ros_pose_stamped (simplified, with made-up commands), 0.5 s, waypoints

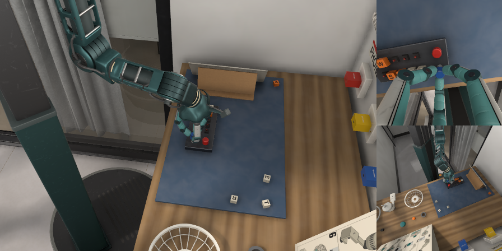R 273 -227 64, 0 0 -100, -99 -16 0, 14, tips 0 -14 152, 14 8 152, -14 8 152. Base. Camera -122 -846 932, 34 57 -75, 85 -53 -1
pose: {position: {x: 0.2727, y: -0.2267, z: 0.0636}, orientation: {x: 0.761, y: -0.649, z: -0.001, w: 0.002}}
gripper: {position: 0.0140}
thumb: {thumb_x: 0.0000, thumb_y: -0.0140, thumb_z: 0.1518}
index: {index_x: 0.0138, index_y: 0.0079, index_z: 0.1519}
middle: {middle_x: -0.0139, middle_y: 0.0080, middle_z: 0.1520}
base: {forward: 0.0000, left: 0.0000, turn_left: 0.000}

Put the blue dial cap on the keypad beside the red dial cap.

pose: {position: {x: 0.2725, y: -0.2266, z: 0.0499}, orientation: {x: 0.761, y: -0.649, z: -0.001, w: 0.002}}
gripper: {position: 0.0000}
thumb: {thumb_x: 0.0000, thumb_y: -0.0061, thumb_z: 0.1479}
index: {index_x: 0.0034, index_y: 0.0023, index_z: 0.1461}
middle: {middle_x: -0.0028, middle_y: 0.0016, middle_z: 0.1460}
